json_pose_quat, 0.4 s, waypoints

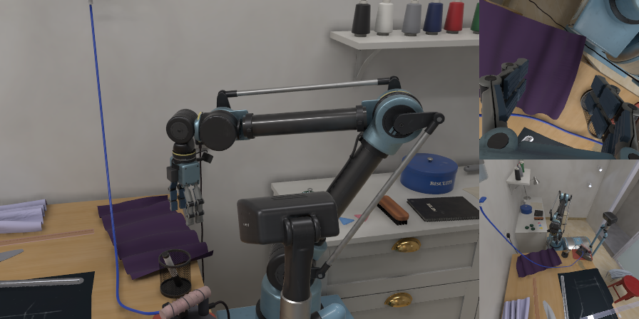R 373 279 944, -1 0 -100, -95 -32 0, 90. Camera -948 436 1636, 90 -21 -37, -22 -97 1
{"arm": {"position": [0.373, 0.279, 0.944], "rotation": [0.001, 0.812, -0.584, -0.002], "gripper": 0.090}}

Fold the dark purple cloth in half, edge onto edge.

{"arm": {"position": [0.348, 0.304, 0.910], "rotation": [0.001, 0.807, -0.591, -0.001], "gripper": 0.050}}
